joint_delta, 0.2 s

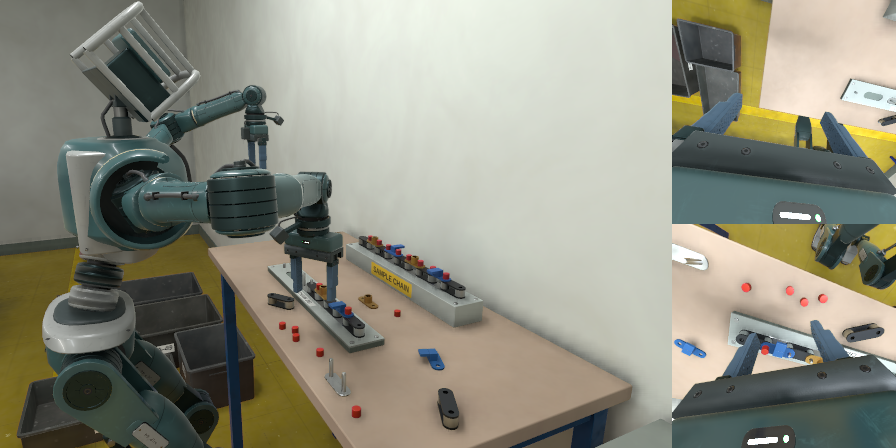R joints 119 72 -119 129 -85 83 22, 345 -289 951, 1 0 -100, -54 84 0, 72. L joints 128 64 -104 96 109 -108 32, 421 364 1130, 0 0 -100, 0 -100 0, 110. Torso joints 372. Base. Camera 3 -1126 1316, 41 88 -25, 91 -42 0

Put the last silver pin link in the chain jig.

R504611497484466546489500 B500500500
